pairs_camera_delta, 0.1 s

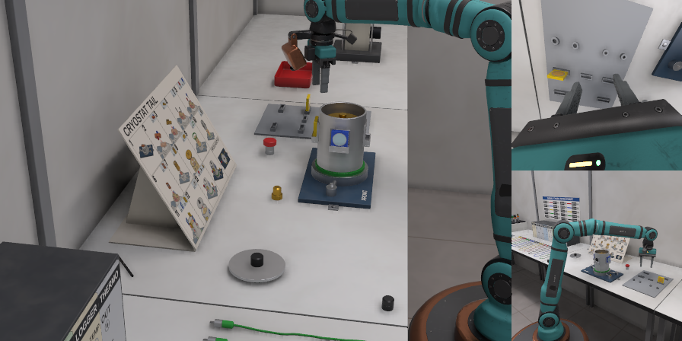R 183 -245 2122, 0 90 43, 26 42 -87, 58. Camera 827, 1 -90 -44

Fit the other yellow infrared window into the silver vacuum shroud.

position x=-10 y=-20 z=+63 rotation rx=+0.3 ry=+14.6 rz=+7.2
